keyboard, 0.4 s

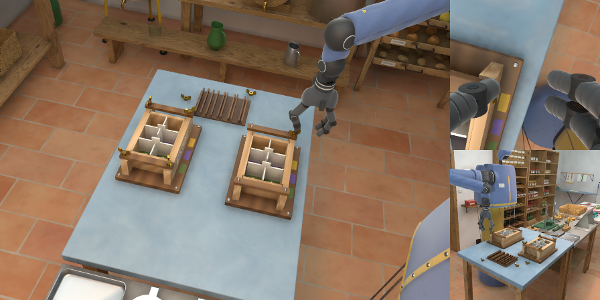R 372 999 998, -1 100 0, 100 1 0, 49, tips 0 -39 177, 15 33 178, -15 34 178. Base. Camera 1108, 7 75 66, 100 -9 0

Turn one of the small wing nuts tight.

> a20 s24 q7 x5 thumb 0 3 0
